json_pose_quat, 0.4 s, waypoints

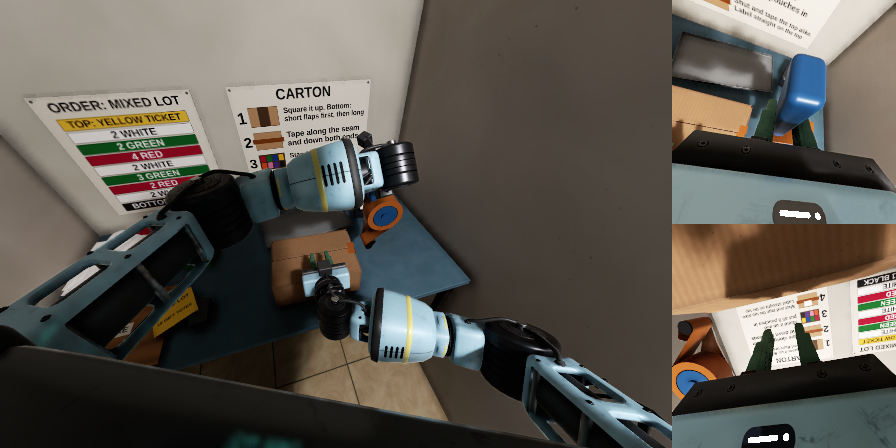R 500 119 159, 90 36 -24, -37 93 -1, 30. L 625 -2 333, 76 18 -63, 36 -91 18, 22. Base. Head 9 41. Camera 95 12 649, 74 11 -66, 15 -99 0
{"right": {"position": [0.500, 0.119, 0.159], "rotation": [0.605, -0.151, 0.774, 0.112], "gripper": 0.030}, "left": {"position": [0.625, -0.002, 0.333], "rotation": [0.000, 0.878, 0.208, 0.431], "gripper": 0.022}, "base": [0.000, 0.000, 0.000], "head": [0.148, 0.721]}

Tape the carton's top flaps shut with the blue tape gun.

{"right": {"position": [0.499, 0.120, 0.159], "rotation": [0.605, -0.152, 0.774, 0.113]}, "left": {"position": [0.625, 0.000, 0.333], "rotation": [0.004, 0.878, 0.208, 0.430], "gripper": 0.000}, "head": [0.152, 0.723]}
